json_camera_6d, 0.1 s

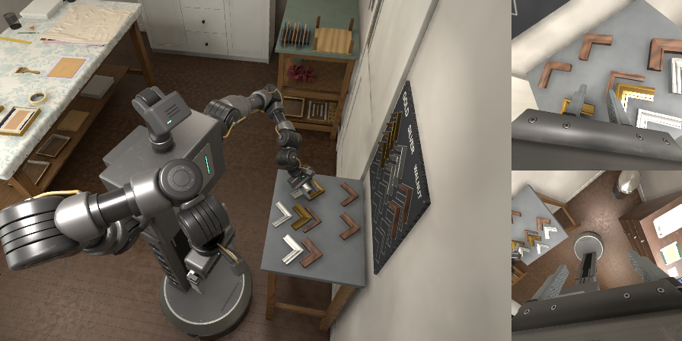R -91 216 749, 1 62 79, -49 69 -53, 110. L 249 98 1460, 56 72 41, -75 65 -11, 37. Base. Camera 2198, -1 -62 -79
{"right": {"position": [-0.091, 0.216, 0.749], "rotation": [0.869, 0.383, -0.312, -0.494, 0.687, -0.532], "gripper": 0.110}, "left": {"position": [0.249, 0.098, 1.460], "rotation": [0.348, 0.248, -0.904, -0.753, 0.648, -0.112], "gripper": 0.037}, "base": [0.000, 0.000, 0.000]}

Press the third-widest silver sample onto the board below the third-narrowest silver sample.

{"right": {"position": [-0.091, 0.216, 0.749], "rotation": [0.869, 0.383, -0.312, -0.494, 0.688, -0.532], "gripper": 0.110}, "left": {"position": [0.193, 0.134, 1.484], "rotation": [0.462, 0.349, -0.816, -0.807, 0.548, -0.222], "gripper": 0.037}, "base": [0.000, 0.000, 0.000]}
